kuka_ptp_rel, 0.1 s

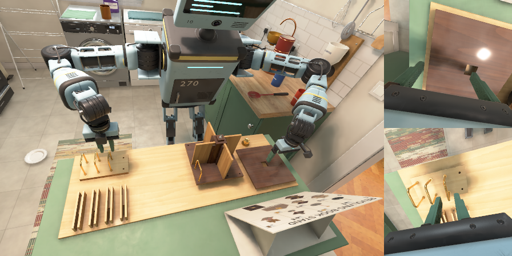R joints 115 88 -96 121 88 -86 -147, 369 -444 140, 0 0 -100, 0 100 0, 28. L joints 127 52 -125 100 -85 65 -136, 496 328 72, 0 0 -100, -1 -100 0, 104. Torso joints 437. Base. Camera 880 -308 749, -66 27 -70, 25 96 13

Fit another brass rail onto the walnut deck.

R: PTP_REL {A1 -0.25, A2 0.09, A3 -0.15, A4 0.05, A5 -0.22, A6 0.36, A7 -0.02}
L: PTP_REL {A1 0.06, A2 0.04, A3 -0.01, A4 0.13, A5 -0.06, A6 0.01, A7 0.10}
